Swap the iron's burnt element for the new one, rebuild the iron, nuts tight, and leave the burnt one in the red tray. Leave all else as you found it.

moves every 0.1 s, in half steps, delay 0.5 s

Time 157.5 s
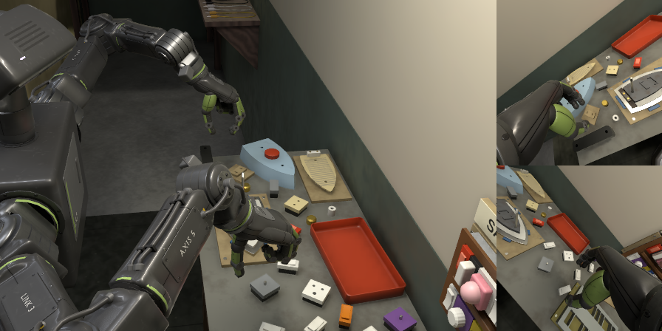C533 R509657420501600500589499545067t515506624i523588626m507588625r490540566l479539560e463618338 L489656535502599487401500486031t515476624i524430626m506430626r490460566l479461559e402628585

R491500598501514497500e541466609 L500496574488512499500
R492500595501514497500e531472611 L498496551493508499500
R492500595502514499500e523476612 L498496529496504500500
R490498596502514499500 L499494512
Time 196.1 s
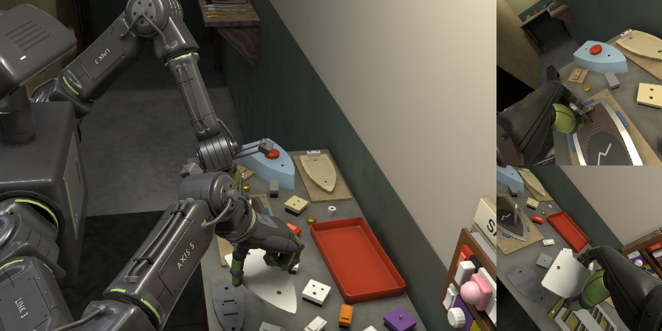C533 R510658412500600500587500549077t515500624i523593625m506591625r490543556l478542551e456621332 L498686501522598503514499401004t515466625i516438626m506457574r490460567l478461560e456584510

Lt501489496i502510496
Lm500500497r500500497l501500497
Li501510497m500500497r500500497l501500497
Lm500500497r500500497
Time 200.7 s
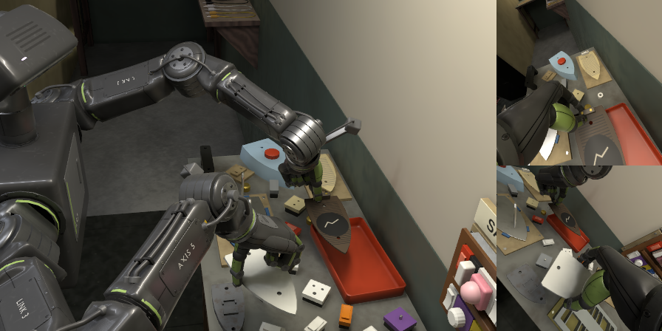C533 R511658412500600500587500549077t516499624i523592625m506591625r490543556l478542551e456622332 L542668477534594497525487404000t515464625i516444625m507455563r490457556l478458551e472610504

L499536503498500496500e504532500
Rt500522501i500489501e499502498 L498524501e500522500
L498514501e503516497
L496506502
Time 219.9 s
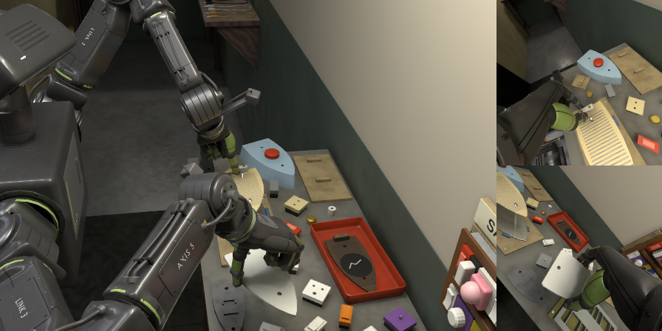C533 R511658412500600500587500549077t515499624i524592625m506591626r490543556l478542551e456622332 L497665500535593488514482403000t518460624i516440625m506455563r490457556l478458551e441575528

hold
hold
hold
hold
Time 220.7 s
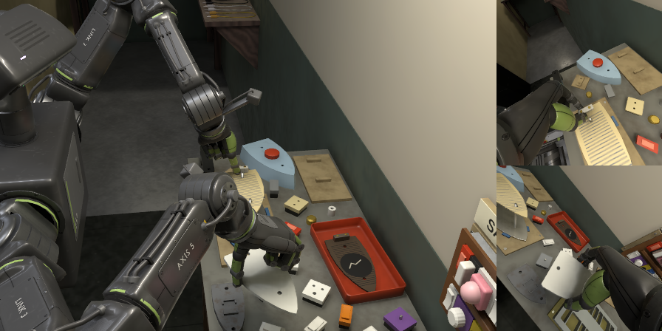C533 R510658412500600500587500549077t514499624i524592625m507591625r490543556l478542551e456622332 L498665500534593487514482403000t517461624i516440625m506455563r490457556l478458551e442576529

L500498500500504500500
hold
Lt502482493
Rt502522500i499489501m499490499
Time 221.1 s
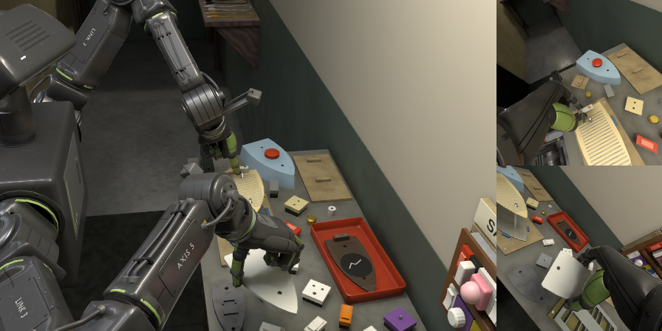C533 R510658412500600500587500549077t514499624i524592625m507591625r490543556l478542551e456622332 L498665500535593487512481403000t517461624i516440625m506455563r490457556l478458551e442576529

hold
hold
L501498502498502501500
L501498502498504501500
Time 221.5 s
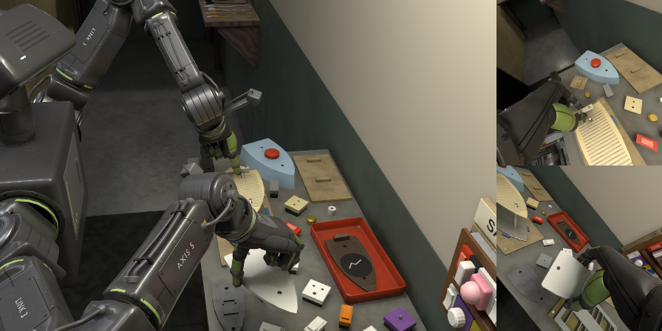C533 R510658412500600500587500549077t514499624i524592625m507591625r490543556l478542551e456622332 L498665500534593487511482402000t517461624i516440625m506455563r490457556l478458551e442577529

L501498502499504498500
L501498502
L501498502500502500500
L503498501500504500500
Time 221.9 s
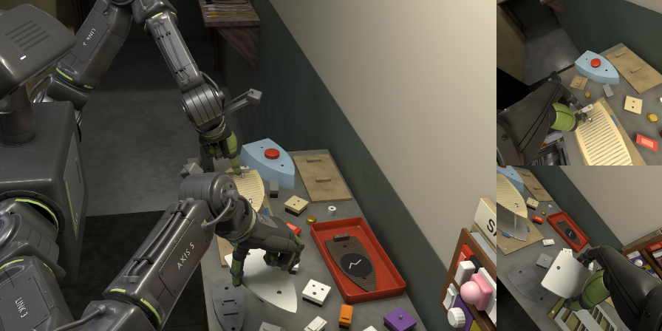C533 R510658412500600500587500549077t515499624i524592625m506591625r490543556l478542551e456622332 L498666500534593486510482402000t517461624i516440625m506455563r490457556l478458551e442577530

hold
hold
hold
L498502501501500497500
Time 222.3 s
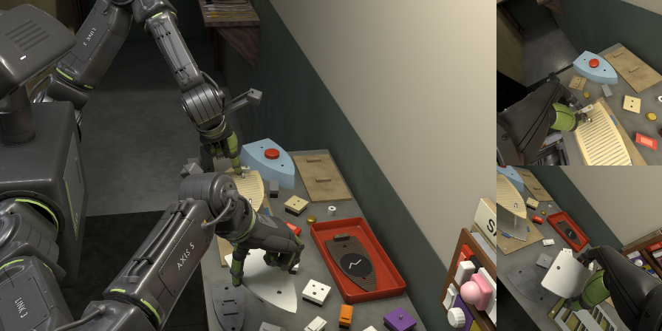C533 R510658412500600500587500549077t515499624i524592625m506591625r490543556l478542551e456622332 L499666501534593486508482402000t516461624i516440625m506455563r490457556l478458551e442577530

L497508499502498495500e501494482
L497512497504498494500e492478451
L496508500504500494500e479468428
L496502500502500495500e482478449
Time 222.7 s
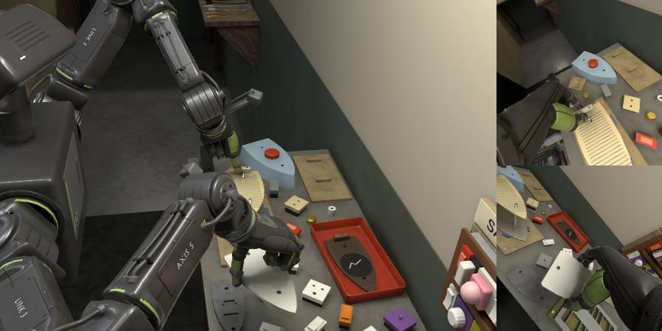C533 R510658412500600500587500549077t515499624i524592625m506591625r490543556l478542551e456622332 L499666501534593485507482402000t516461624i516440625m506455563r490457556l478458551e442577530

L498498501t501482493
hold
hold
hold
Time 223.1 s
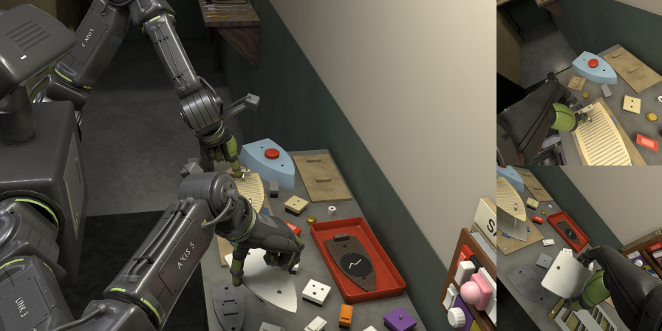C533 R510658412500600500587500549077t515499624i524592625m506591625r490543556l478542551e456622332 L499668500537592488507485401000t516461624i516440625m506455563r490457556l478458551e440573521

hold
L498506501500500500500e499496478
L498516501502498499500e501496462
L498526501502498504500e512504468
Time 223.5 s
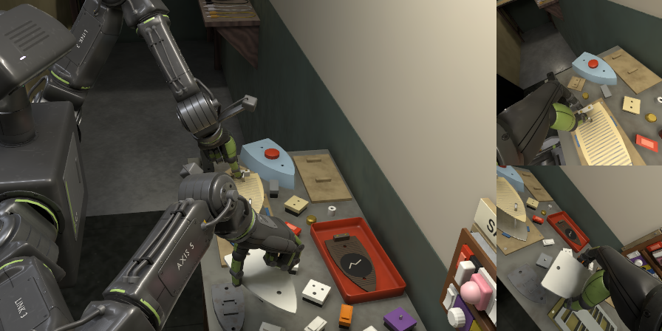C533 R510658412500600500587500549077t515499624i524592625m506591625r490543556l478542551e456622332 L499668500538592489507485401000t516461624i516441625m506455563r490457556l478458551e439572519

L499534503499500507500
L501540502498500510500
Rt500522500 L501542502498500510500e539528509
L501536502500500509500e536528517
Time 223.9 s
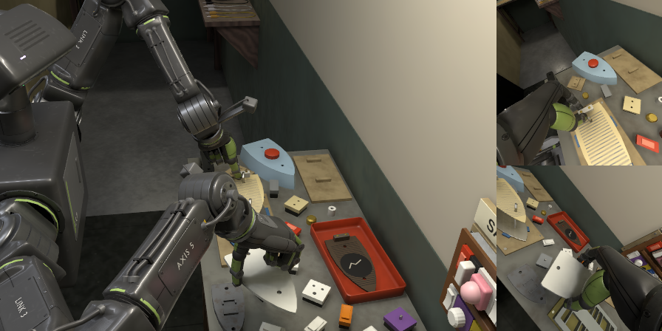C533 R510658412500600500587500549077t515499624i524592625m506591625r490543556l478542551e456622332 L499670500538592490508486401000t516461624i516441625m506455563r490457556l478458551e439571515

L501526502499500507500e528524514
L498520501e514512498
L498516501e507504486
L498512501498502501500e506504489
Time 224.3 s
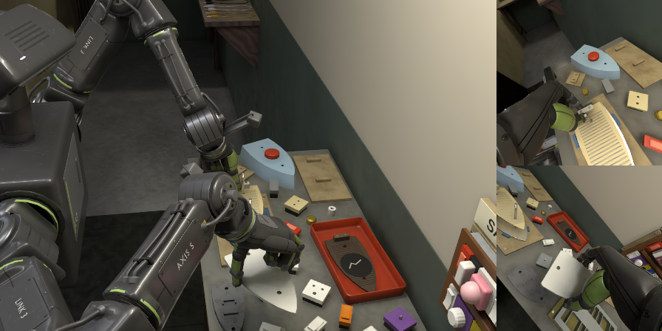C533 R510658412500600500587500549077t515499624i524592625m506591625r490543556l478542551e456622332 L499678500533594489509486401000t516461624i516441625m506455563r490457556l478458551e444574513

L498508501e505506498
L500504500
L498500501500500500500
L498498501
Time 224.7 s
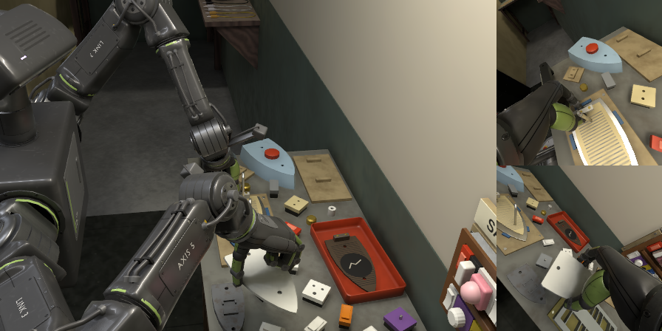C533 R510658412500600500587500549077t515499624i524592625m506591625r490543556l478542551e456622332 L499684500529595489509486402000t516461624i516441625m506455563r490457556l478458551e450579514

hold
hold
hold
Lt501491497i502510497
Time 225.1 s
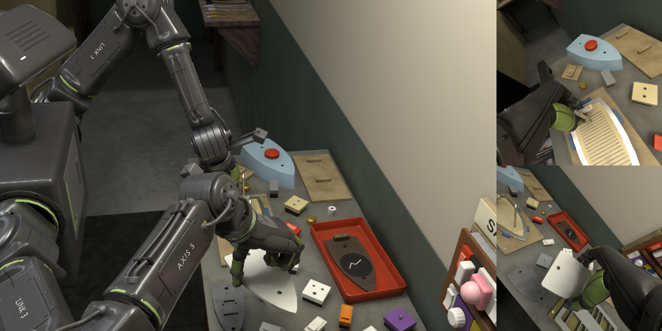C533 R510658412500600500587500549077t515499624i524592625m506591625r490543556l478542551e456622332 L499686500528595488509485402000t516461624i516441625m506455563r490457556l478458551e451580514

L498496501t499500500i500501500
Lt500502500i500498500
L498494501t500504500i499496500
L491486500
L483474501i500498500
L482452499t500504500i500501500m500500502r500501502l500501501e471478524
L485430500501500497500i500501500m500502507r500502506l500500503e467482549
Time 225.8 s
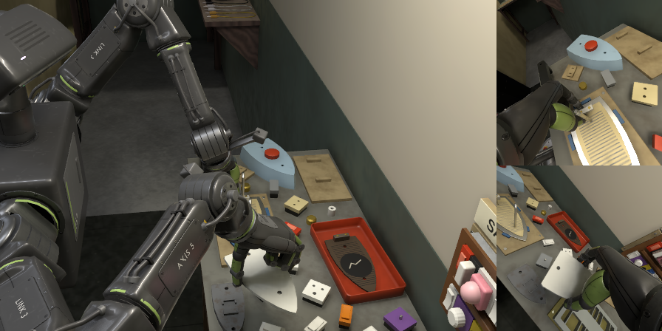C533 R510658412500600500587500549077t515499624i524592625m506591625r490543556l478542551e456622332 L499686500528595488509485401000t516463625i516439626m506455563r490457556l478458551e451580513

L492412501m500501504r500501505l500501504e467492574
L497406508500504500500m500501507r500501503l501502506e466498576
L498418525500514500500m500500505r500500502e464504581
L496440545504528498500m500500505r500500502e462520598
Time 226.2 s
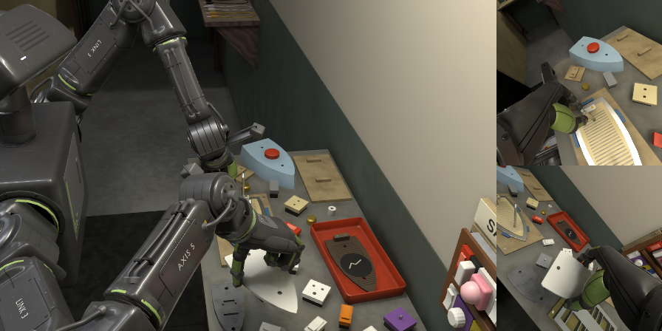C533 R510658412500600500587500549077t515499624i524592625m506591625r490543556l478542551e456622332 L497682500528595488509485401005t516466624i515436625m506455563r490457556l478458551e449578514

L494466570505546498500r500500502l500500502e457548630
L494484590505558496500m500500502r500500502e444580656
L491492600504562494500r500500502e422596650
L490496601504564494500
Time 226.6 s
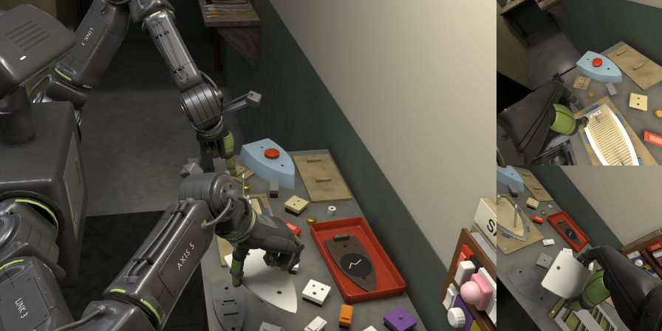C533 R510658412500600500587500549077t515499624i524592625m506591625r490543556l478542551e456622332 L496661502529595487504485401007t515469624i515437626m507457571r490459562l479461557e439576533

L490496601504566494500r500501501
L490494601504568494500r500501501
R499498507 L491496600504568494500e399646564
R497498519499502498500 L491498600502566495500e420634537
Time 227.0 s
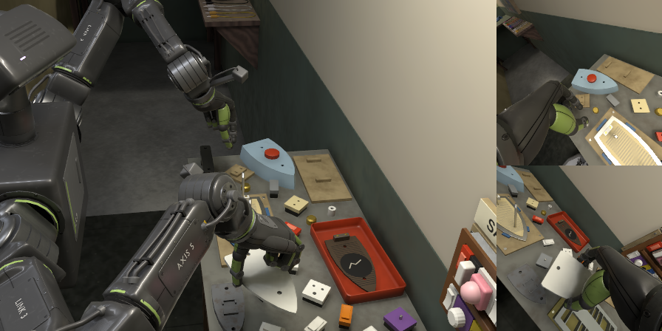C533 R510658412500600500587500549077t515499624i524592625m506591625r490543556l478542551e456622332 L494656520524595480465490407007t516469624i515437626m507457574r490459564l478461559e426591564

R497498534499506498500 L490498603502566495500e436608519
R495498553500508500500 L492496597501564493500
R494500570500510500500 L492496591499562494500
R492500586499512498500 L495494579499556494500
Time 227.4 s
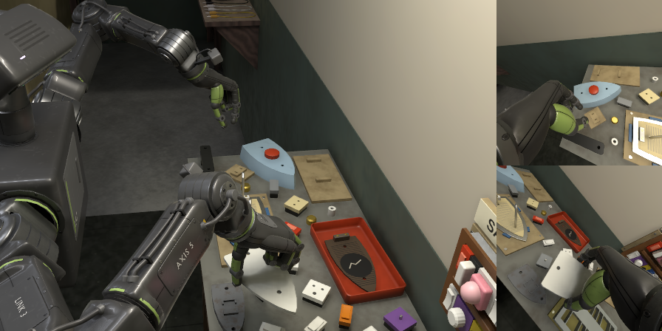C533 R510658413500600500587500549077t515499624i524592625m506591625r490543556l478542551e456622332 L492654543516595473424495435007t516469624i515437625m507457574r490460566l478461559e402619584

R492500597499514498500e564446590 L497496563500546496500
R491500600502516499500 L497498543501532497500
R490498601502516499500 L498498525501518497500
R490498601501514497500 L499496507501508497500
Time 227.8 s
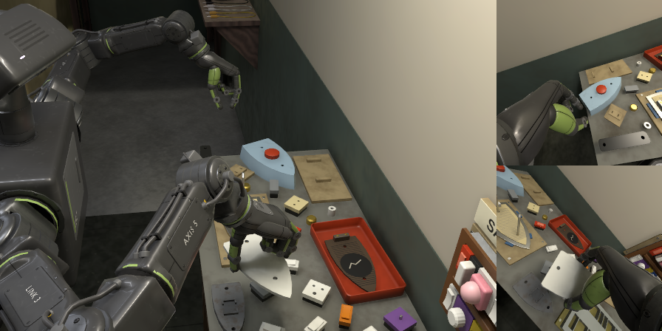C533 R509658424501600500590499544077t515499624i524592625m506591625r490543556l478542551e464616340 L490654564505594467402498478007t516469624i515437625m507457574r490460566l478461559e392635586

R489498599499514498500e537466615
R489498599500514500500e525470618
R491498598502514499500e517478619
R490498596501514497500e509484616
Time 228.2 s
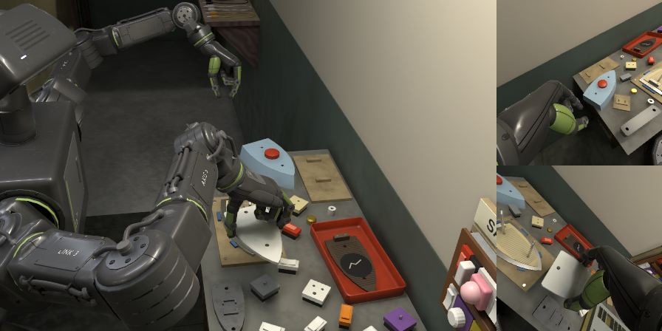C533 R507658447502600500594498533077t515499624i524592625m506591625r490543556l478542551e478605361 L489654575500594466400501503007t516469624i515437625m507457574r490460566l478461559e394634586

R489500585501514497500e503490606
R491504569501510497500
R494510546502506499500
R497516523500504500500
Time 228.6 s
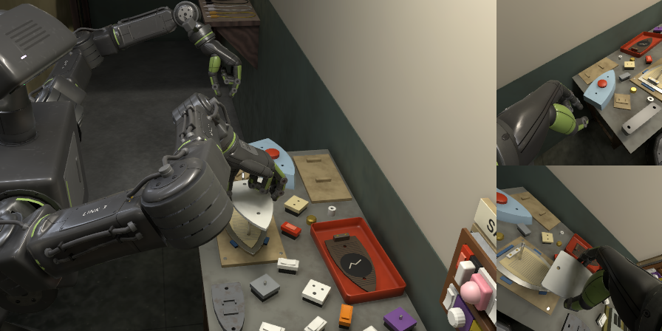C533 R505658469502600499597498523077t515499624i524592625m506591625r490543556l478542551e484599387 L489654575500594466400501504007t516469624i515437625m507457574r490460566l478461559e394634586

R498518505 L498496496
R499510498
R499500498502500499500
hold
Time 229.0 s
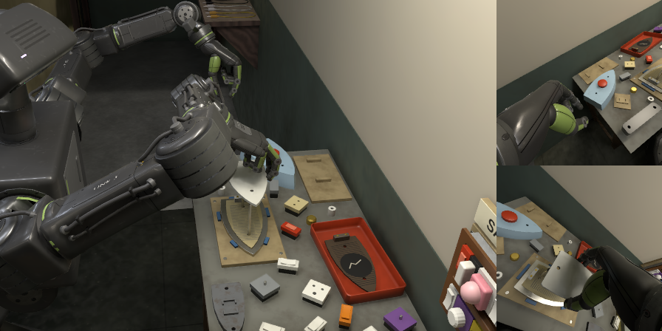C533 R504659485503600499599497515077t515499624i524592625m506591625r490543556l478542551e484598403 L489654575500594466400501504007t516469624i515437625m507457574r490460566l478461559e394634586

hold
hold
R498498496
R498498495 L498496496
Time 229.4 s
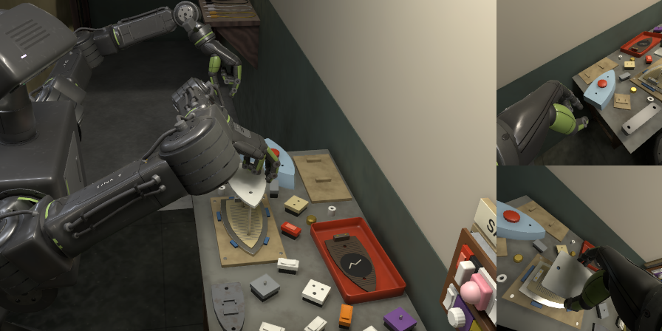C533 R504662487503600499599497514077t515499624i524592625m506591625r490543556l478542551e485600407 L489654575500594466400501504007t516469624i515437625m507457574r490460566l478461559e394634586

L498496495
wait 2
R500502496499500503500
R500506496
R500508496499502503500
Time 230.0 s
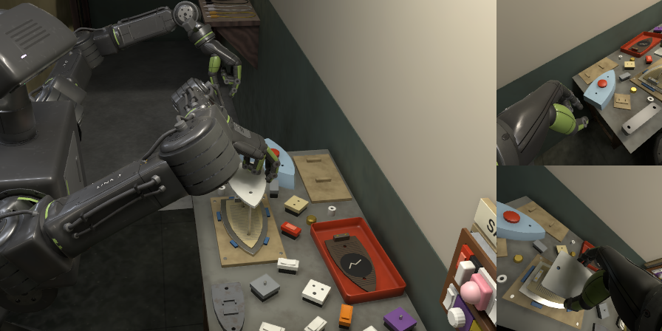C533 R504662486503600499599497514077t515499624i524592625m506591625r490543556l478542551e485600407 L489654575500594466400501504007t516469624i515437625m507457574r490460566l478461559e394634586

R498508496
R498508496
R498506496
hold
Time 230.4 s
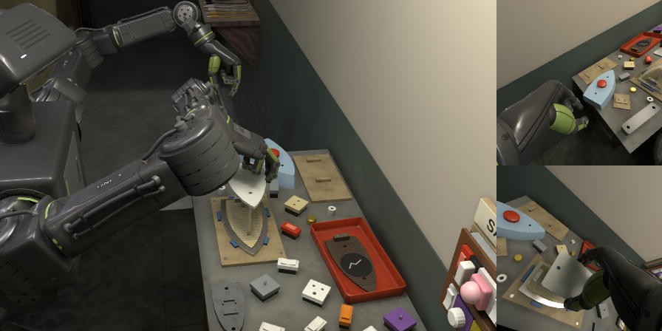C533 R504663486502600499599498514077t515499624i524592625m506591625r490543556l478542551e485601407 L489654575500594466400501504007t516469624i515437625m507457574r490460566l478461559e394634586

hold
hold
R499504498
R499510498
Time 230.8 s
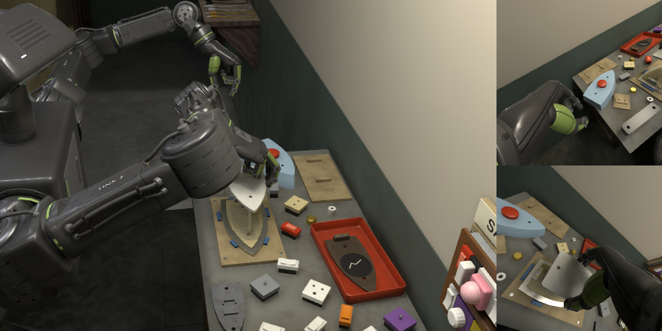C533 R504665486501600498599499513077t515499624i524592625m506591625r490543556l478542551e486601407 L489654575500594466400501504007t516469624i515437625m507457574r490460566l478461559e394634586

R497514499
R497512499
R499506498
hold
hold
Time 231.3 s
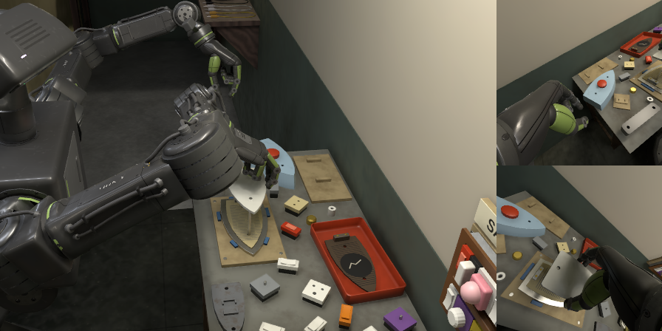C533 R504666486501600498599499513077t515499624i524592625m506591625r490543556l478542551e486602407 L489654575500594466400501504007t516469624i515437625m507457574r490460566l478461559e394634586

R499506498
R499518498498500501500
R499534498e503510512
R499544498
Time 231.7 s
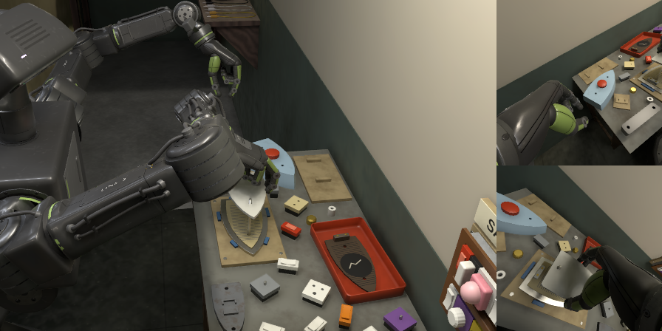C533 R504669486501600498599499513077t515499624i524592625m506591625r490543556l478542551e487603408 L489654575500594466400501504007t516469624i515437625m507457574r490460566l478461559e394634586

R499546498
R499548498
R498544496
R498536496
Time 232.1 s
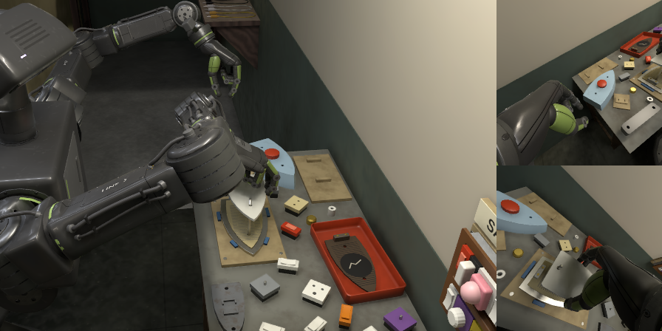C533 R504672486501600497599500513077t515499624i524592625m506591625r490543556l478542551e487605409 L489654575500594466400501504007t516469624i515437625m507457574r490460566l478461559e394634586

R497526499
R497518499
R499508498
hold
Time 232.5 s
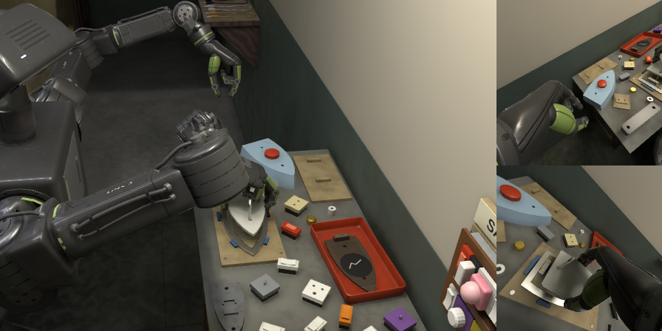C533 R504683486501600497599500513077t515499624i524592625m506591625r490543556l478542551e489610411 L489654575500594466400501504007t516469624i515437625m507457574r490460566l478461559e394634586

hold
R498498496t501511501i499494500m500495500
R498496496t500499500i500499500m500499500
Rt500498500i500502500m500502500
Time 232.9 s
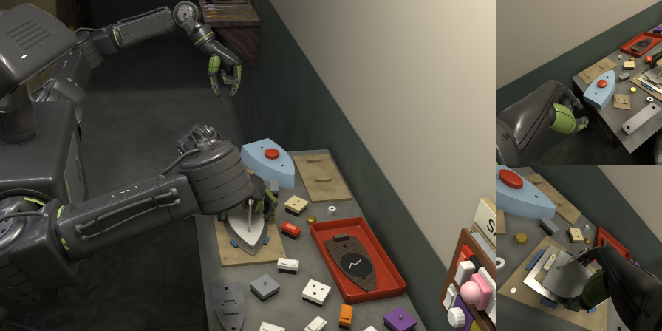C533 R504688486501600497599499513077t515499624i524592625m506591625r490543556l478542551e490613412 L489654575500594466400501504007t516469624i515437625m507457574r490460566l478461559e394634586

R499494498t500496500i500504500m500504500
R499486498t500494500i500508500m500510500r500499502l500499501e496488500
R499474498t500496500i500506500r500496504l501497503
R497462499t500499500m500505500r500499505l500499504
R497454499r500499503l500499503
R499460498t500501500r500501505l501499506
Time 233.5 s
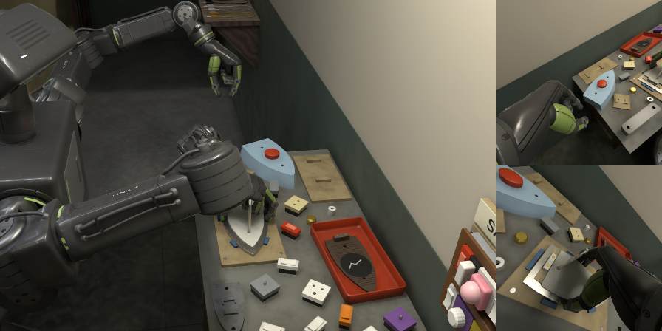C533 R504688486501600497599500513082t515496624i524594625m506592625r490543556l478542551e490613412 L489654575500594466400501504007t516469624i515437625m507457574r490460566l478461559e394634586

R498472496
R498484496
R499494498r500500502
Rr500499501
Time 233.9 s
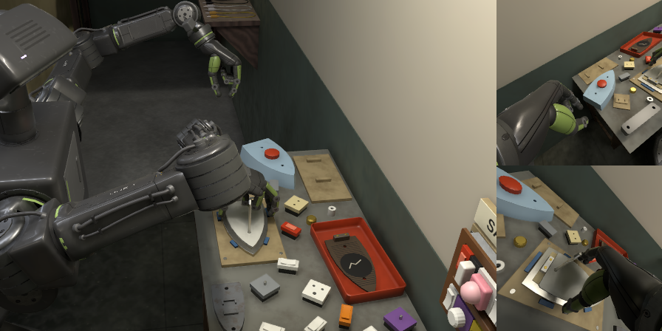C533 R504682486501600497599499513094t515492624i524601625m506601625r490541560l478540554e489609410 L489654575500594466400501504007t516469624i515437625m507457574r490460566l478461559e394634586

Rr500499501
Rr500499501
hold
R499492498t500513500i500488500m500488500
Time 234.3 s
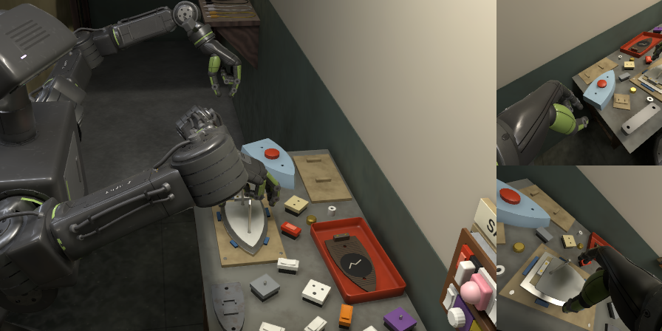C533 R504677486501600497599499513093t515493624i524601625m506601625r490541564l479539559e488607409 L489654575500594466400501504007t516469624i515437625m507457574r490460566l478461559e394634586

R499480498
R498460496t500503500i500499500m500499500
R498440490t500506500i500497500m500497500r500500499e486468489
R496432476t500502500m500497500r499500500e484462474
R492436458t500509500r500500499e487468455
R492454436t501515499i500494500m500493499r500500497l500500498e489478435
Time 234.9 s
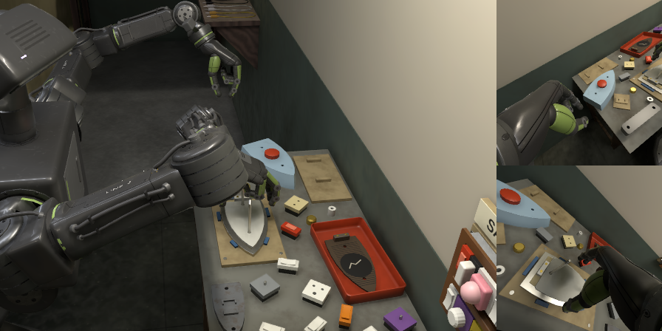C533 R504677486501600497599500513087t515496625i524598626m506598625r490540566l479539559e488607409 L489654575500594466400501504007t516469624i515437625m507457574r490460566l478461559e394634586

R491474414502500499500t500499500i500499500m500499500r500500501l500500501e489486415
R488488403t500494500i500501500l500500501e489494405
R486494399r500500502e484500400
R486498399501498502500e479510398 L499498498
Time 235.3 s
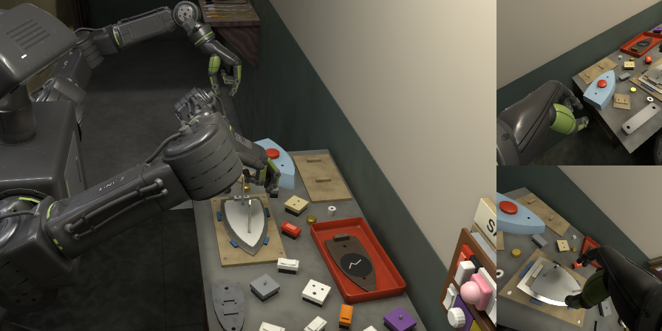C533 R504665484501600497599499513069t515506625i524589626m506590625r490540566l479539559e486601405 L489653575500594466400501504007t516469624i515437625m507457574r490460566l478461559e394634586

R486500399e472516397
R486500399e464518398
R486502399500500500500
R488512407
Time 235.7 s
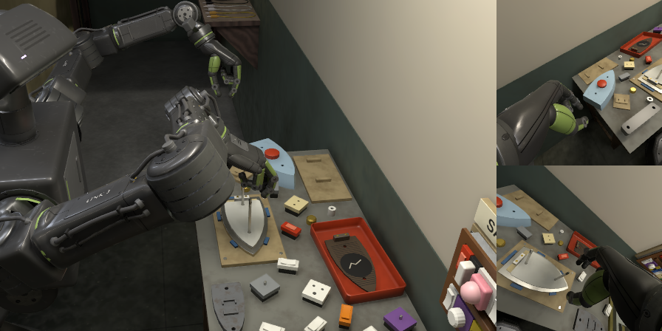C533 R501659464502600499599499513064t515508625i524587626m506587625r490540566l479539560e482598382 L489653574500594466400501504007t516469624i515437625m507457574r490460566l478461559e394634586

R491530421500498500500
R494552441
R495576465500500500500
R497584484e509538492
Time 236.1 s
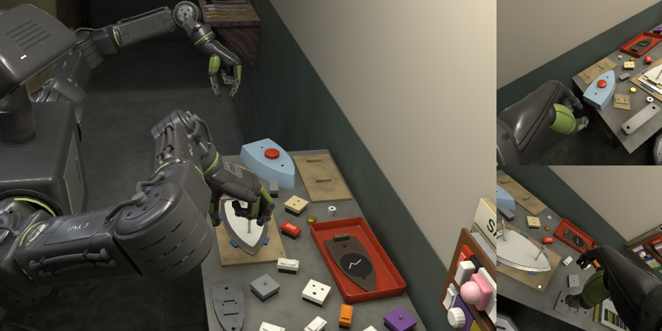C533 R499659442501600500599499514067t515506625i524588626m506588625r490540566l479539560e474603358 L489653575500594466400501504007t516469624i515437625m507457574r490460566l478461559e394634586

R499580494e517532504
R499564498e518528507
R497542499
R497522499
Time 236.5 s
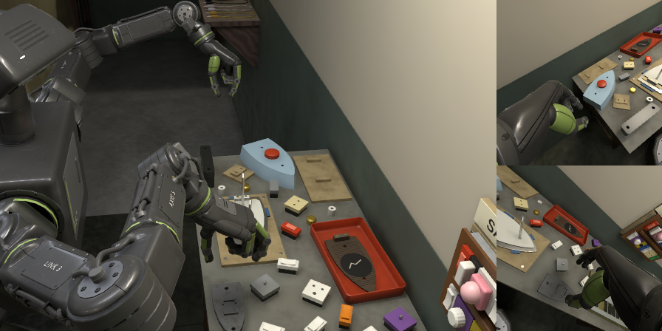C533 R497666427501600500599499515067t515506625i524588626m506588625r490540566l479539560e469611346 L489653574500594466400501504007t516469624i515437625m507457574r490460566l478461559e394634586

R499508498
hold
hold
hold
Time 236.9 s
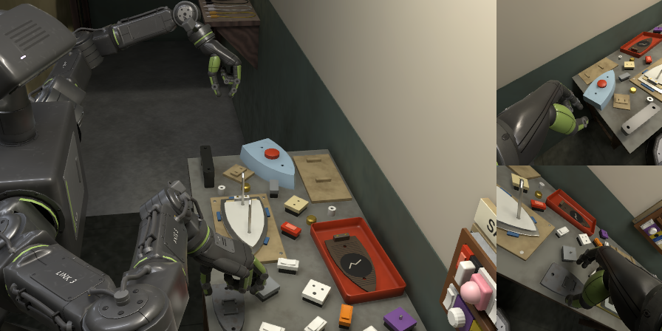C533 R497684425501600500599499515067t515506625i524588626m506588625r490540566l479539560e472620346 L489653575500594466400501504007t516469624i515437625m507457574r490460566l478461559e394634586

hold
hold
R502500499
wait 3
R499510498
R497524497
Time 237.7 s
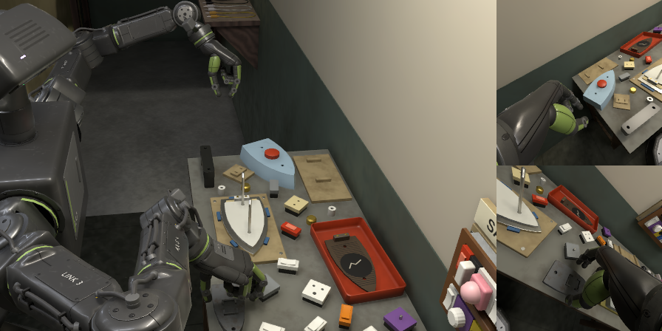C533 R496686425502600500599499515067t515506625i524588626m506588625r490540566l479539560e473621346 L489653575500594466400501504007t516469624i515437625m507457574r490460566l478461559e394634586

R497528497502498499500
R497526499
R497516499
hold
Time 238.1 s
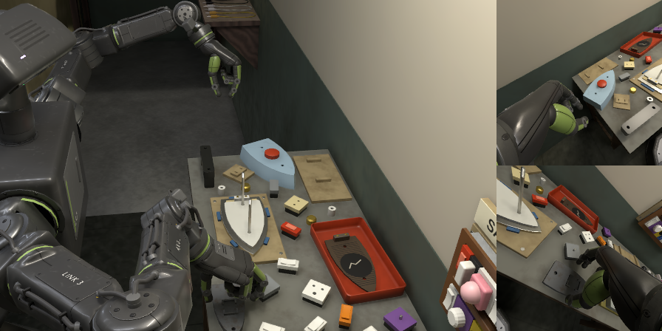C533 R497687425501600500599499515067t515506625i524588626m506588625r490540566l479539560e473621346 L489653575500594466400501504007t516469624i515437625m507457574r490460566l478461559e394634586

hold
Rt500505500i500496500m500495500
hold
Ri500496500m500495500
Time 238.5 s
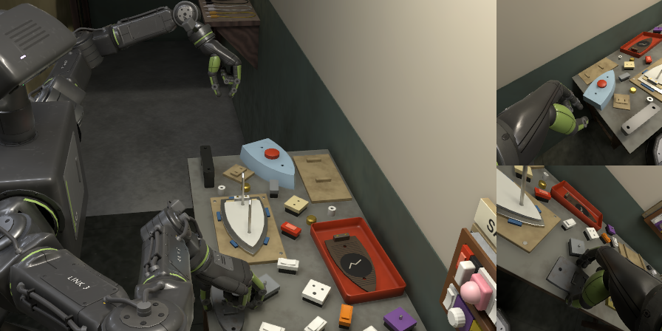C533 R496693425502600500599498516067t515506625i524588626m506588625r490540566l479539560e474624346 L489653575500594466400501504007t516469624i515437625m507457574r490460566l478461559e394634586

Rt500499500i500495500m500495500
Rt500499500m500495500
Ri500500499m500499500
Rt501514499i500495499m500495499r500500499l500500499
Rt502529496i499489499m500489497r500500497l501500497
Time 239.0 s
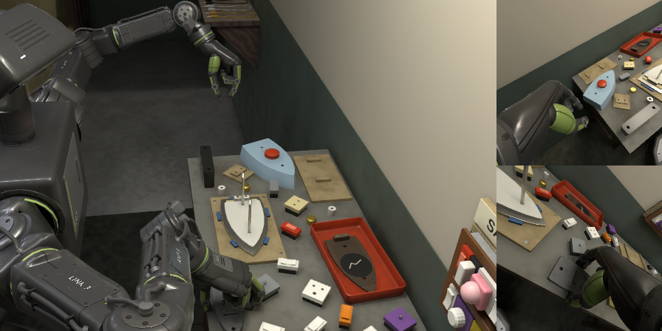C533 R496693425502600500599498516062t515508625i524585626m506584625r490540566l479539560e474625346 L489653575500594466400501504007t516469624i515437625m507457574r490460566l478461559e394634586

Rt503540491i499482498m500483495
R501500497500500500500r500500497l501501497
Rt503538490i498480496m500480494r500500497l501500497
Rr500500497l501500498
